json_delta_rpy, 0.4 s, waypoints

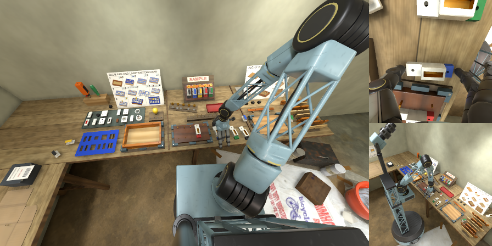R 477 -75 22, -1 0 -100, -98 -21 1, 124, tips 0 -75 176, 30 124 157, 0 72 179, -30 124 157. Base. Head -2 56. Camera 11 200 858, 56 -2 -83, -4 -100 0

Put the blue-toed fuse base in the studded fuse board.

{"arm": {"position": {"x": 0.1, "y": 0.1, "z": -1.0}, "rotation": {"roll": -0.1, "pitch": 0.3, "yaw": 0.0}, "grip": 0.67, "thumb": {"thumb_x": 0.0, "thumb_y": 11.4, "thumb_z": -0.1}, "index": {"index_x": 0.0, "index_y": 0.5, "index_z": -0.7}, "middle": {"middle_x": 0.0, "middle_y": -12.2, "middle_z": -0.2}, "ring": {"ring_x": 0.0, "ring_y": 0.5, "ring_z": -0.7}}}
